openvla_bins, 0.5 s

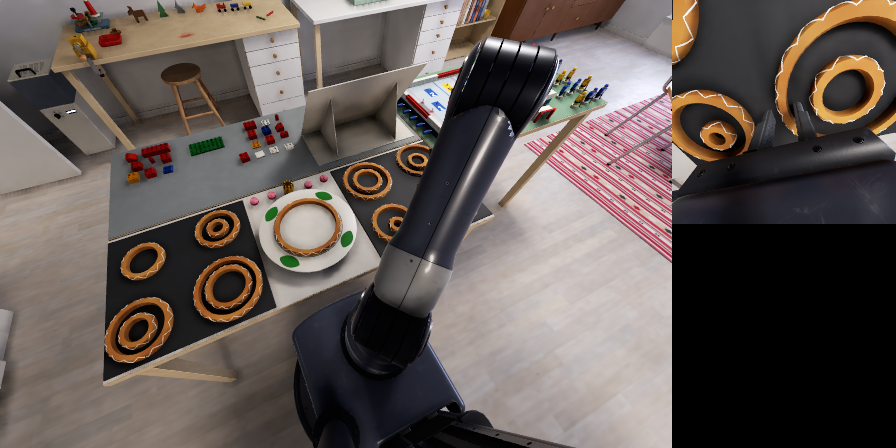R 296 -66 826, 0 56 83, 91 -34 23, 29. Base. Camera 694, 0 -54 -84

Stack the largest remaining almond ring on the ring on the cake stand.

128 133 136 128 128 128 67 128 128 128
